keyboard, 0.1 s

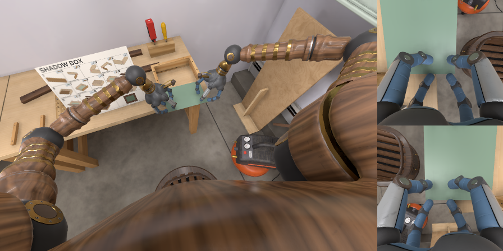R 94 712 532, -39 91 -12, 41 29 87, 55, tips 0 -37 179, 38 0 179, 0 38 179, -38 0 179. L -122 713 465, 35 93 10, 84 -26 -47, 49, tips 0 35 179, 35 0 179, 0 -34 178, -35 0 179. Base. Camera 744, 0 91 42, 100 0 0

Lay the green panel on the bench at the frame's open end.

R> a2 r1 w2 x15 middle -1 1 0 ring 0 1 -1 L> a2 w1 x15
